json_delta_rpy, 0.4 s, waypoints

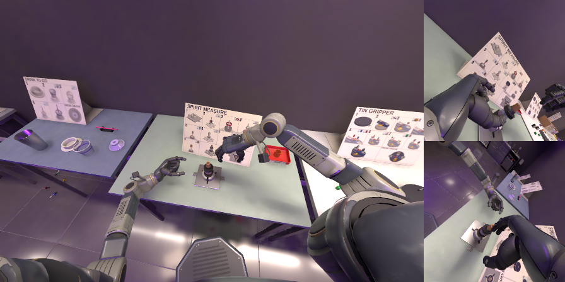R 424 -138 218, 4 -1 -100, 27 96 0, 60, tips 15 9 124, 24 84 125, 6 84 125, -10 41 66, -22 39 60. L 481 76 119, -13 -99 0, -99 13 0, 40, tips 15 -9 125, 15 -84 125, 6 -43 74, -10 -40 66, -21 -39 59. Base. Head -9 50. Camera 110 -12 730, 64 -10 -76, -15 -99 0

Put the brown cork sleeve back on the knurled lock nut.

{"done": true}
